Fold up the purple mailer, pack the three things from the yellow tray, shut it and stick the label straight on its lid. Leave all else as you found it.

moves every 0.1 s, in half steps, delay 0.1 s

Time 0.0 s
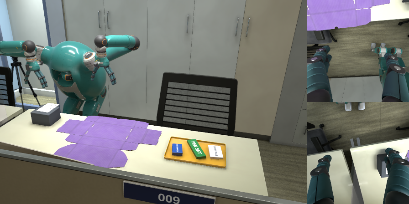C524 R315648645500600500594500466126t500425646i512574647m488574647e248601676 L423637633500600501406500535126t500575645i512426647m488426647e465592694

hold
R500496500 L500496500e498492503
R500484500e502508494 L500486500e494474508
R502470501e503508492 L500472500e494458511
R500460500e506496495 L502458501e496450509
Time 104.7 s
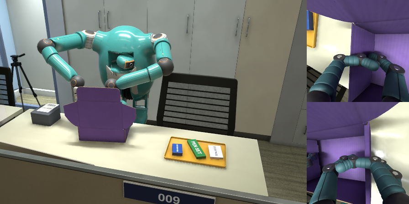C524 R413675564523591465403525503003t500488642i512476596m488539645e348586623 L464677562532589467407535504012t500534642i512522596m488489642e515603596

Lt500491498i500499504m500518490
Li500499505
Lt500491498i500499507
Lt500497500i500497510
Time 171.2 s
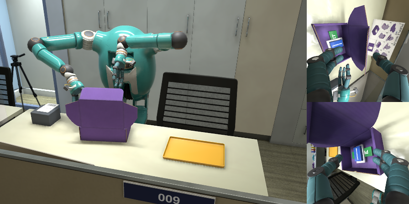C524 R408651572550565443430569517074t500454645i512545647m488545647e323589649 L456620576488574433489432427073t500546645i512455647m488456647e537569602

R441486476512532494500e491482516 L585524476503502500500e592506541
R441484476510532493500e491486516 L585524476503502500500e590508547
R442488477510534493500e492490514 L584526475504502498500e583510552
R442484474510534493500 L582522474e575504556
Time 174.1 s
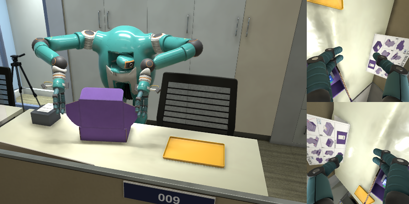C524 R388640537507579439489561578074t500454645i512545647m488545647e337586631 L484641534486579440483439423073t500546645i512455647m488456647e554579609

R513504522e494492505 L489504524
R510506530500502500500 L492506531500498500500
R512506534501506498500 L492506534502494501500m500499499
R515506536500508497500 L489506539502492501500
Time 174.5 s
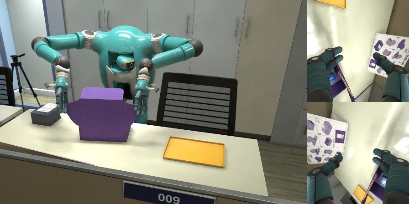C524 R390640543506579439491561578074t500454645i512545647m488545647e336585633 L482641540488579440483439423073t500546645i512455647m488456647e555579609

R521504538500510497500 L483506540499490502500
R533504539500510497500 L473504540499488502500m500499500
R542504534500510497500 L464504538500490503500e476500485
R550504527 L453502533500494503500e467498481
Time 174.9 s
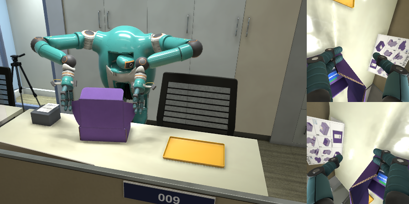C524 R394641551503579438495562578074t500454645i512545647m488545647e335586634 L479642547491579439488439422074t500546645i512455647m488455646e554580609

R554500521 L448502526
R551500515500498500500 L450500520499502502500
R543496509498490499500 L460496513497510500500
R526490505494478498500 L474490508494522501500
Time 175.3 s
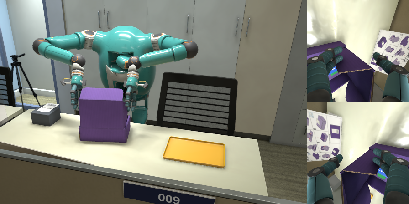C524 R404641555503579438495562578074t500454645i512545647m488545647e339587630 L469642552490579439488438422074t500546645i512455647m488454646e547580605

R515486504491470498500 L486486505493530502500
R508484503491466498500m500499500e476486522 L493484502493534502500m500501501
R507484500494466498500 L494484501493534502500
R504486501492470497500 L494488501492530504500
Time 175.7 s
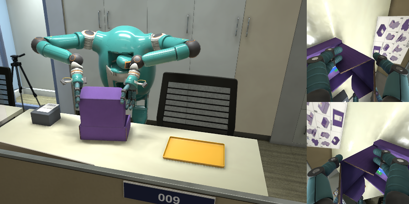C524 R408638555520575437476567571075t500454645i512545647m488546647e335585634 L466639553474575439470434431075t500546645i512455647m488453647e552579608

R504490501491474496500m500498500 L495490504492526507500m500503500e526492519
R503492502494474495500m500497500 L495492504492526507500
R503490502494476495500 L496490502492524504500m500504500
R503494502491476496500 L497494500492524504500
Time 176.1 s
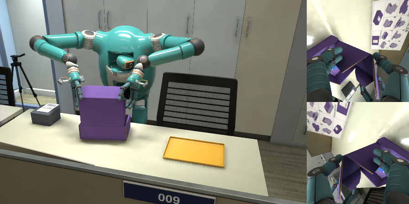C524 R409635556535570438466571561075t500454645i512545647m488546647e331584638 L464636554459570441460429443074t500546645i512455647m488453647e557578612

R504494501492474497500 L497492500494524505500m500504499
R506494502495472496500m500496500 L493494502496528505500m500505499
R507494500498470496500 L492494501498530503500
R507496500498470496500 L490496503499532504500
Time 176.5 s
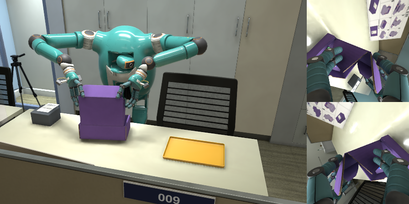C524 R411634556547567442457575551075t500454645i512545647m488546647e329583640 L463635554448567447453426453074t500546645i512455647m488454646e560578614

R507496500497468498500 L490496503499532504500m500504500
R509496502498468499500m500495499 L490494503499532502500e494474501
R510496500498468499500 L492494501499532502500
R510496500498468496500 L492494501498532503500
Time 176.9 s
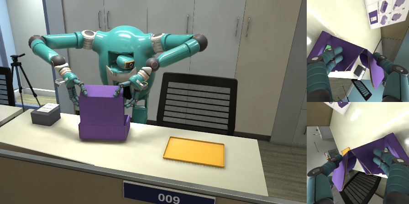C524 R412633557560565454448576539075t500454645i512545647m488546646e329584640 L461634555435565461444424466074t500546645i512455647m488454646e561574615

R510498503500468497500 L490498503498532503500
R510496503498468499500 L489496502499532502500m500505501
R510494500497470498500m500495501 L490494503500532503500
R507498500500480497500 L493496502499520504500
